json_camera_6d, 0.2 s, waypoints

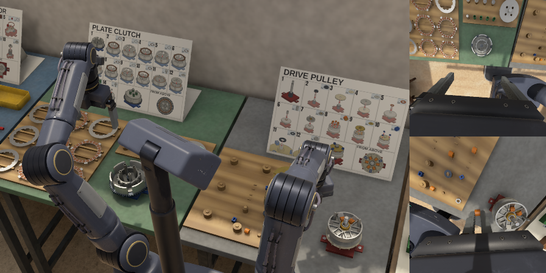R 293 208 1614, 5 72 69, 98 -17 10, 12. L -307 -48 1623, 6 72 69, 93 22 -30, 110. Base. Camera 1432, -6 -72 -70
{"right": {"position": [0.293, 0.208, 1.614], "rotation": [-0.194, -0.674, 0.712, 0.979, -0.174, 0.102], "gripper": 0.012}, "left": {"position": [-0.307, -0.048, 1.623], "rotation": [0.368, -0.662, 0.653, 0.928, 0.215, -0.304], "gripper": 0.110}, "base": [0.000, 0.000, 0.000]}

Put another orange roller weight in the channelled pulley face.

{"right": {"position": [0.339, 0.212, 1.590], "rotation": [-0.169, -0.682, 0.711, 0.984, -0.161, 0.079], "gripper": 0.000}, "left": {"position": [-0.307, -0.048, 1.623], "rotation": [0.368, -0.663, 0.652, 0.928, 0.217, -0.303], "gripper": 0.110}, "base": [0.000, 0.000, 0.000]}
